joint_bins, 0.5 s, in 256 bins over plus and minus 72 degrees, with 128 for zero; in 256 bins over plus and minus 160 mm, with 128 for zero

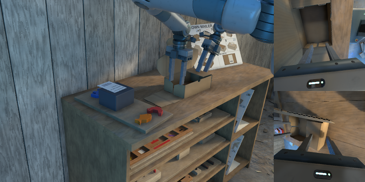R joints 68 39 -80 89 96 -68 35, 625 -134 78, -7 47 -88, 13 -87 -48, 63. L joints 98 20 -122 98 94 -60 -5, 588 82 82, 0 0 -100, -99 -16 0, 56. Torso joints 754. Base. Camera -346 960 583, 75 -52 -41, -56 -83 3

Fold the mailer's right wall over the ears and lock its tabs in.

138 114 113 131 106 112 154 105 128 128 128 128 128 128 128 113 128 128 128 128
